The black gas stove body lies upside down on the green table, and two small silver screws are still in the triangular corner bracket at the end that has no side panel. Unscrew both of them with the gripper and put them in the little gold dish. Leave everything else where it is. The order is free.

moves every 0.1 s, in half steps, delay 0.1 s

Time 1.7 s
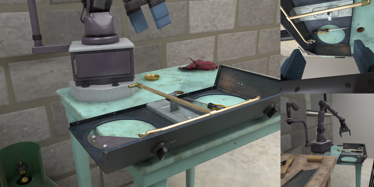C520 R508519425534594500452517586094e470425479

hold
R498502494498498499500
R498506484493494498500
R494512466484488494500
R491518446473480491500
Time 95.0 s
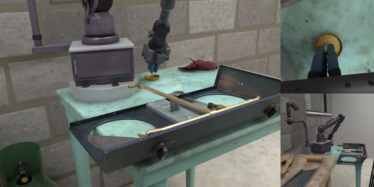C520 R511570518484590541593501536006e525465455

R502522506481502491500
R501520504488500495500e517534501
R501516502493500498500
R500510500
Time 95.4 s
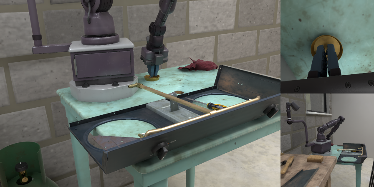C520 R511574520489596527593500536006e530472458

R500506500498500499506
R500504500
hold
hold
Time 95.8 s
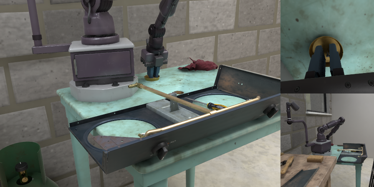C520 R511576520490596526593500536012e531474458

R500498500
R500490500
R499480498
R503462495
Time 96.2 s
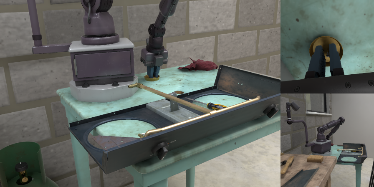C520 R511575520490596525594500535012e530473459

R509444493500500500540
R517436487500500500540
R526436482500500500540
R522446481502500499540
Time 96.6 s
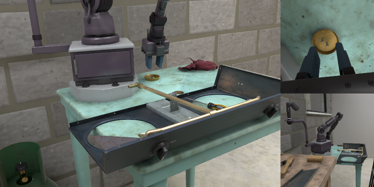C520 R513564518490596525594500535044e522457460

R513458482502500501531
R508472485
R506486492
R503494497
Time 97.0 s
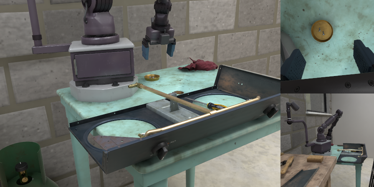C520 R517554514490596526594500535094e512452452

hold
hold
hold
hold
